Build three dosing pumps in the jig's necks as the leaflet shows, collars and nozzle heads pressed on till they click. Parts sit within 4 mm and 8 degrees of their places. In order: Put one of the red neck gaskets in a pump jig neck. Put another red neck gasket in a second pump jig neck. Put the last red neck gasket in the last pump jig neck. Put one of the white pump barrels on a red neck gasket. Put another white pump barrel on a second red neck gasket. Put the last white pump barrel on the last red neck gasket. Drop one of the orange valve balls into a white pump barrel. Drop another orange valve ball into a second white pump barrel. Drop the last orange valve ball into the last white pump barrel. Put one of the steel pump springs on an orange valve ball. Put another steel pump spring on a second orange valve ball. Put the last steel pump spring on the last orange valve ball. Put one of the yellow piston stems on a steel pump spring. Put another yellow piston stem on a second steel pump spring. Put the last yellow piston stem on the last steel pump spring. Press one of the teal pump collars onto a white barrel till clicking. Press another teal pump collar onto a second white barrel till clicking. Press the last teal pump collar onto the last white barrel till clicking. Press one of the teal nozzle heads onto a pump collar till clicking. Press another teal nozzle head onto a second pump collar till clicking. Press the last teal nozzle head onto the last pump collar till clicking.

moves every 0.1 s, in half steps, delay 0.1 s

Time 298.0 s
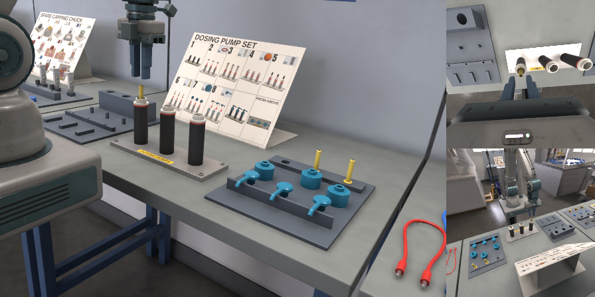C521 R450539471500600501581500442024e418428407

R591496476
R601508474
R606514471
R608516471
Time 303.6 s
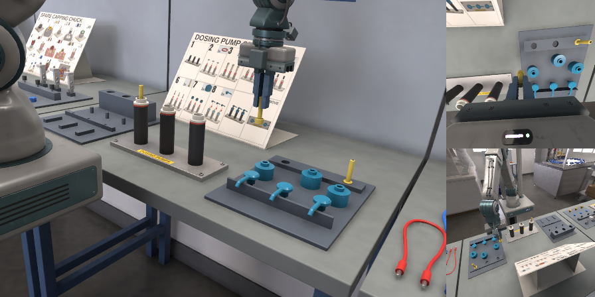C521 R518549449501600501582499443009e452441414

R392472519
R392474521
R390478520
R390482518500500502500
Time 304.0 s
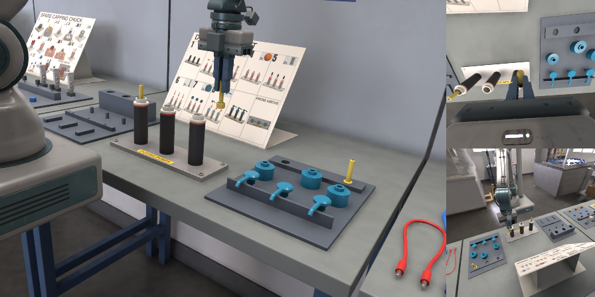C521 R495543453501600500582499443009e437433411

R394490519
R403496517
R428510512
R458520508
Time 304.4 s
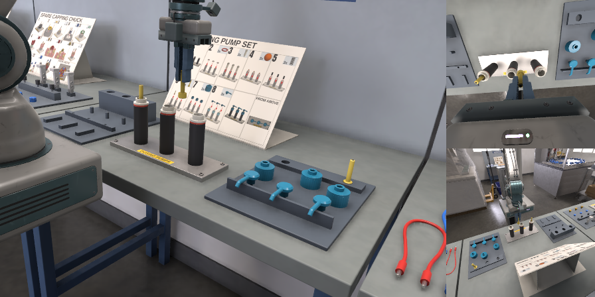C521 R474540457501600500582499443009e424429406

R483518503
hold
hold
R500498500
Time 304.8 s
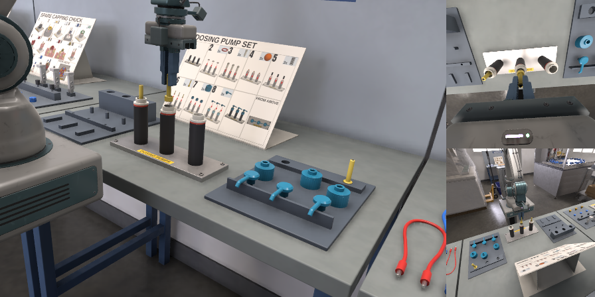C521 R468543458501600500582500443009e423429407

hold
hold
hold
R502512500
R502524500500500502500
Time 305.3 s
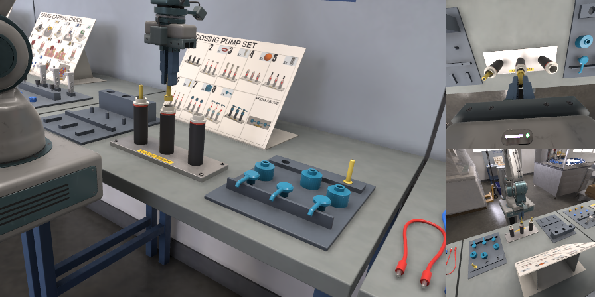C521 R468543458500600500582500443009e423429406

R502532500
R500534500
R500534500
R500532500
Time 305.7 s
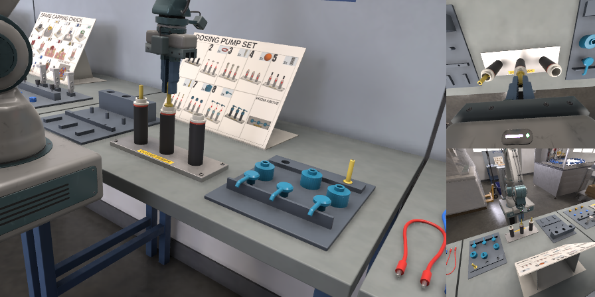C521 R468550458499600500582501443009e427430410

R500522500
R500512500
hold
hold
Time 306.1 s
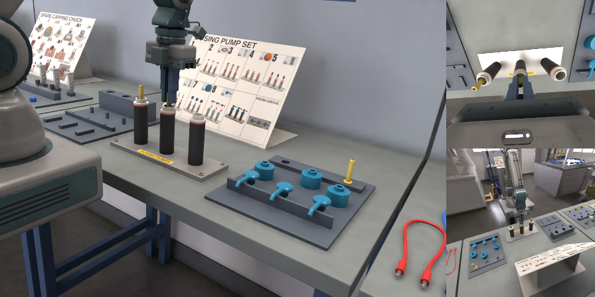C521 R468554458500600500582500443009e429431412

hold
R500500500500502500515
hold
hold
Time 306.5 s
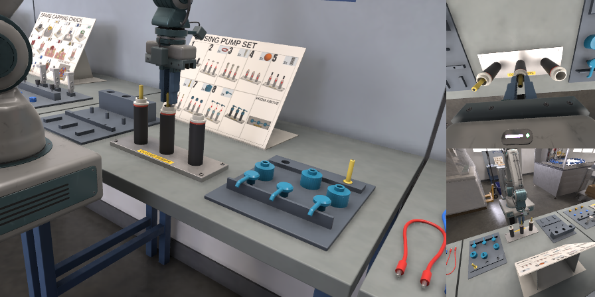C521 R468554458500600500581500442024e429431412

hold
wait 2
R500474500
R500444500
R502422500
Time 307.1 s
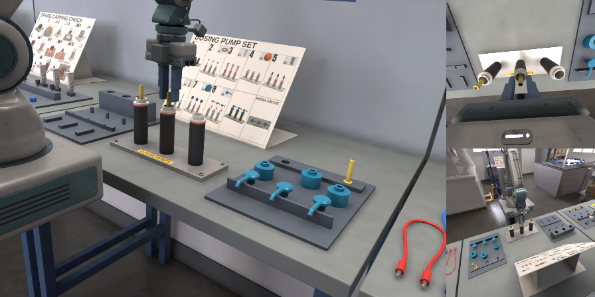C521 R468550458500600500581500442024e428431411

R511422498
R541446490
R575476481
R601502474
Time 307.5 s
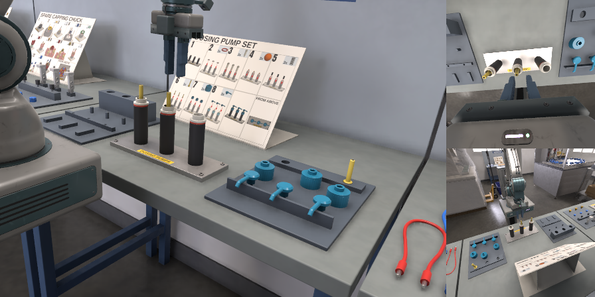C521 R473537457500600500581500442024e422429405

R610512472
R612516470
R612518470
R612522472
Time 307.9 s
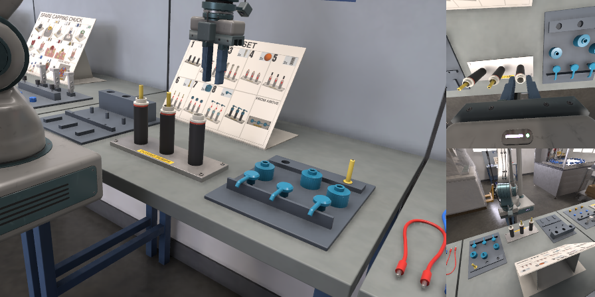C521 R496539451499600500581501442024e433432409

R612524472
R612526470
R612528470
R610528472
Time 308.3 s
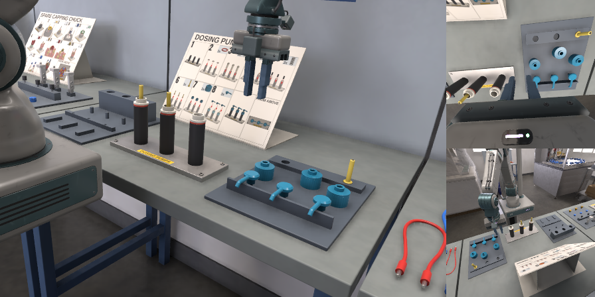C521 R522545444499600500581501442024e453441413

R610528473
R610530473
R610534472
R610536472
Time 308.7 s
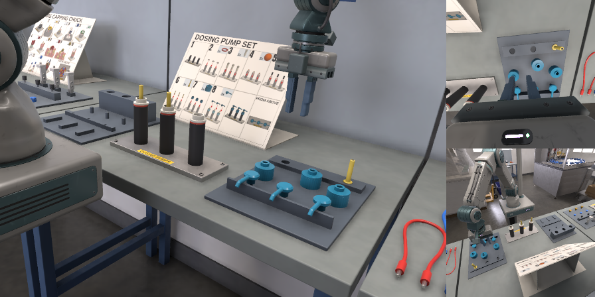C521 R544551439499600500581501442024e470453414

R608538473
R601540476
R593542476500498498500
R567542483
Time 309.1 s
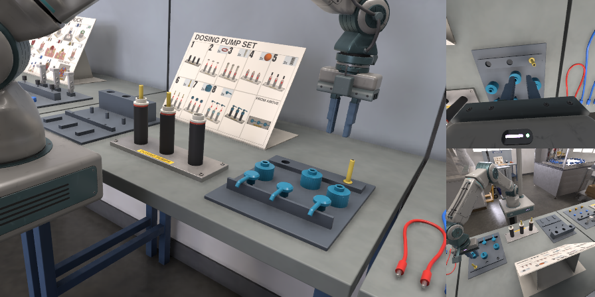C521 R563558434499600500581501442024e482466413

R538538492
R515522499
hold
hold
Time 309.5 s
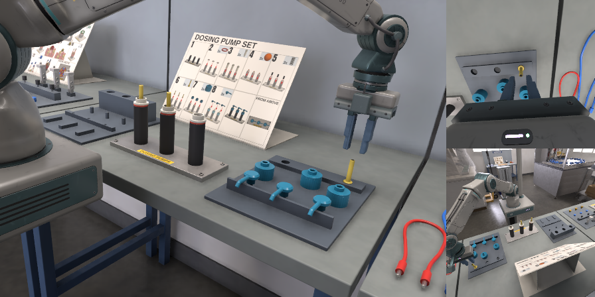C521 R570564432499600500582501442024e489477413

hold
hold
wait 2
R502524500
R502550498498502498500
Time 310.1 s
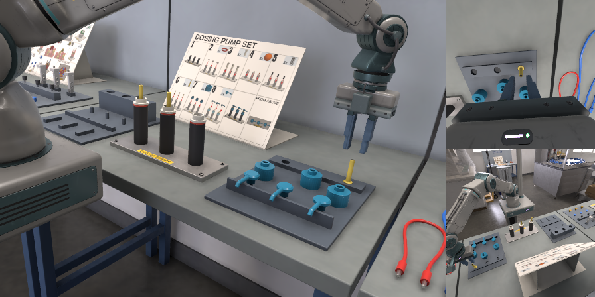C521 R570564432500600500582500442024e489477413

R500562498
R500548500
R498528500
hold
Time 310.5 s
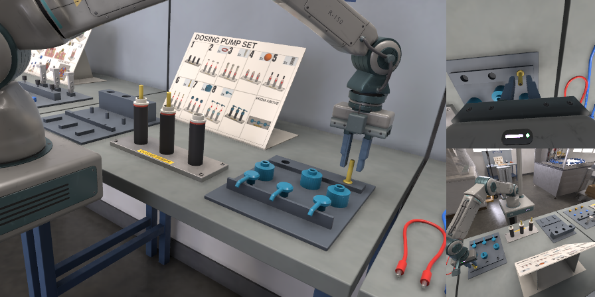C521 R570575432501600500581499442024e491481413

hold
hold
hold
R500500500500500500484
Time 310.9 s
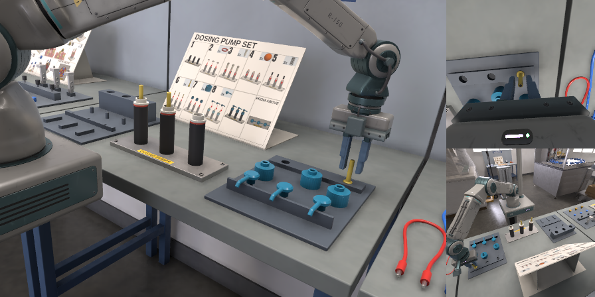C521 R570576432501600500581499442024e491482413

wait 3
R500500500500500500497
hold
hold
R498476502
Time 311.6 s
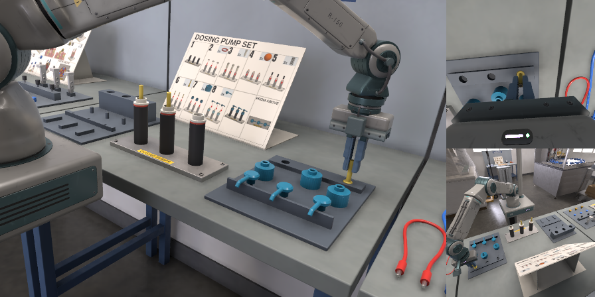C521 R570576432501600500581499442009e491482413

R491450502
R468428506
R441426508
R420430512
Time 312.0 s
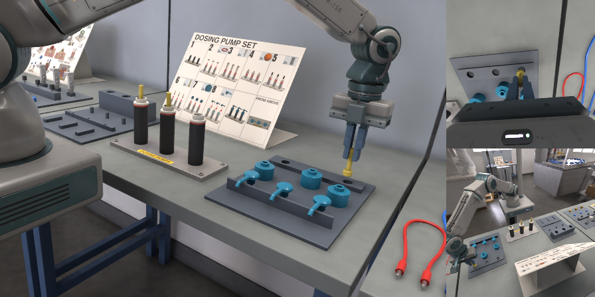C521 R568568432501600500581499442009e488475413

R407440514
R403448515
R401454514
R399458516
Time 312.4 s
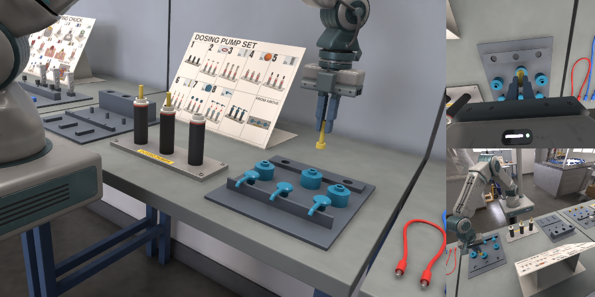C521 R550555435501600500581499442009e474457413

R397462516
R397466516
R395468515
R394472517
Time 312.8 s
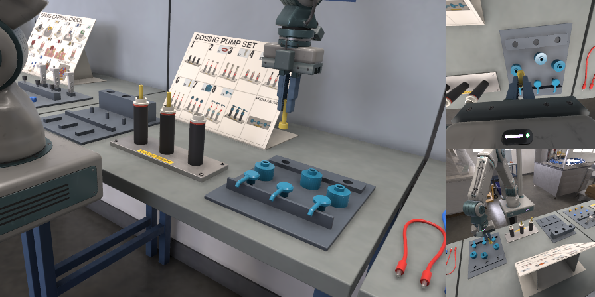C521 R529547438501600500581499442009e458443412

R392474517
R392478517
R392482517
R397488516502500502500
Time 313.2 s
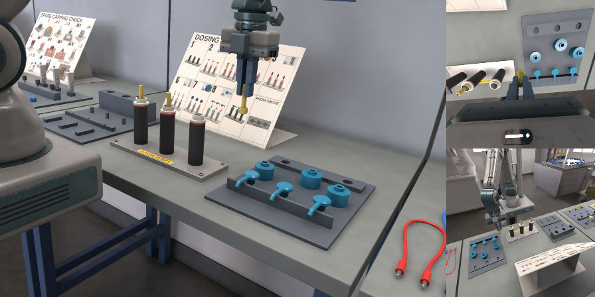C521 R507542441501600500581499442009e441434409

R407496516
R432510511
R460520506
R483518503
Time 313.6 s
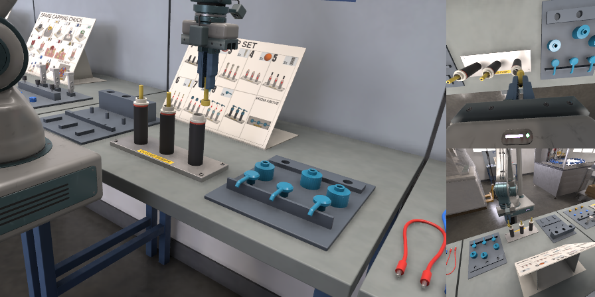C521 R489541444501600500581499442009e429430406

hold
hold
hold
hold
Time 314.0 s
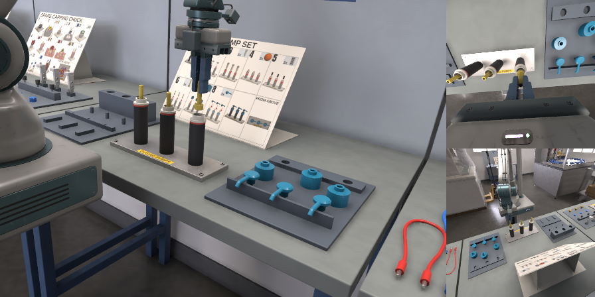C521 R486543445500600500581500442009e429430406

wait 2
R500510500
R500522500500498502500
R500534500
R502536500
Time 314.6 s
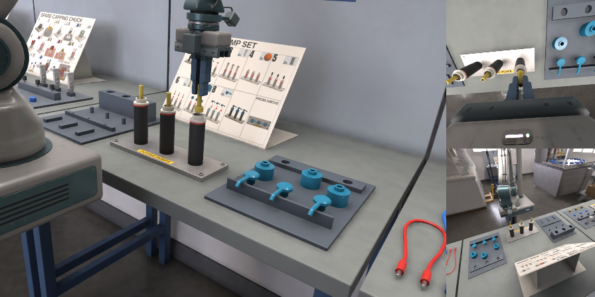C521 R486546445500600500582500443009e431431408

R500534498
R500528498
R500520500
R500512500
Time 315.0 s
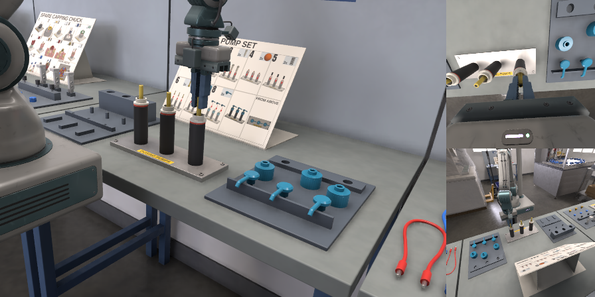C521 R487552445499600500582501443009e434432409

hold
hold
R500502500
hold
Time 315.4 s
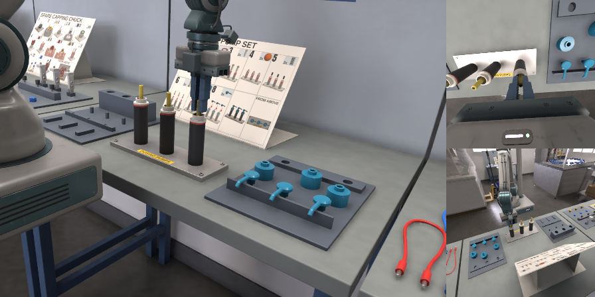C521 R487553445500600500582500443009e435432410

hold
R500502500500500500515
hold
hold
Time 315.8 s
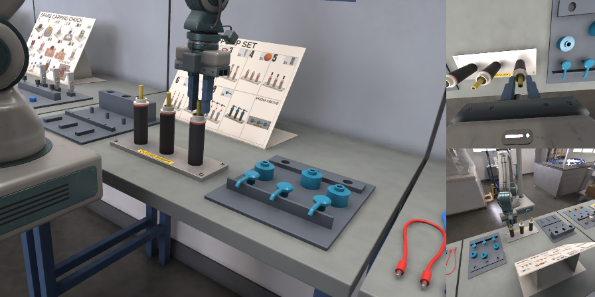C521 R487554445500600500582500443024e435433410

hold
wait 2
R500476500500500500533
R500452500
R500430500
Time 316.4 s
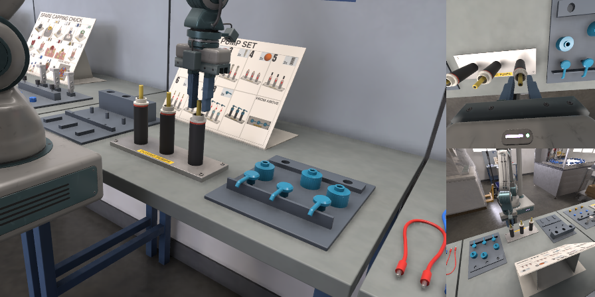C521 R487551445500600500582500443042e435432410

R502428498
R522454494
R543490488
R566526485
